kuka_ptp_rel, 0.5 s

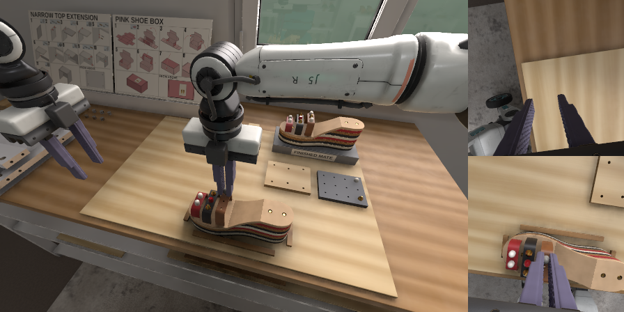R joints 105 -2 -99 83 -74 83 86, 406 83 119, 0 0 -100, -6 -100 0, 8. L joints 122 78 -112 111 100 -97 -61, 387 399 151, 0 0 -100, 100 -6 0, 40. Torso joints 268. Base. Camera 150 15 480, 70 13 -70, 19 -98 0

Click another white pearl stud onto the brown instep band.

R: PTP_REL {A1 -0.26, A2 0.15, A3 -0.25, A4 0.22, A5 -0.25, A6 -0.30, A7 0.03}
R: GRIP(0.2)
